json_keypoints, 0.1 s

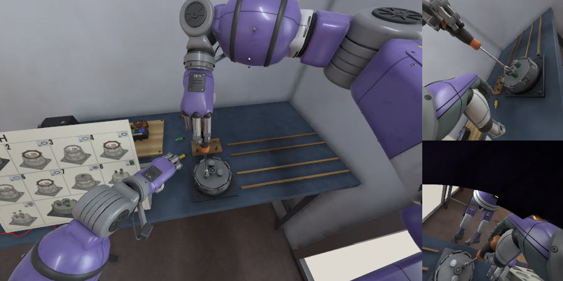R 403 -74 271, 0 0 -100, -94 35 0, 25, tips 15 28 124, 24 67 125, 6 68 125, -10 40 65. L 409 48 95, 41 -3 -91, -59 75 -29, 70, tips 15 -4 125, 21 -89 125, 4 -89 125, -12 -90 122. Base. Camera 132 -20 539, 65 -17 -74, -25 -97 0
{"right": {"points": [402.7, -73.8, 391.1, 423.8, -82.2, 271.1, 381.5, -66.3, 271.1], "thumb": [15.4, 27.6, 124.1], "index": [23.5, 67.2, 125.1], "middle": [5.8, 68.4, 125.1], "ring": [-10.4, 40.3, 64.6]}, "left": {"points": [358.8, 51.1, 203.8, 382.0, 81.6, 81.5, 435.0, 13.8, 107.7], "thumb": [15.0, -4.2, 124.6], "index": [21.0, -89.2, 125.4], "middle": [4.1, -89.0, 125.3], "ring": [-12.4, -90.2, 121.6]}, "base": [0.0, 0.0, 0.000]}

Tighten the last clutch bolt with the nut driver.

{"right": {"points": [402.4, -73.9, 391.5, 412.0, -85.2, 271.5, 392.5, -63.4, 271.4], "thumb": [18.3, 59.9, 111.3], "index": [22.0, 51.2, 119.5], "middle": [5.2, 51.9, 117.9], "ring": [-10.4, 40.3, 61.8]}, "left": {"points": [358.4, 51.0, 203.6, 381.6, 81.5, 81.4, 434.6, 13.7, 107.6], "thumb": [15.2, -4.8, 124.8], "index": [20.9, -89.7, 125.3], "middle": [4.1, -89.9, 125.3], "ring": [-12.5, -90.4, 121.6]}, "base": [0.1, 0.0, 0.000]}
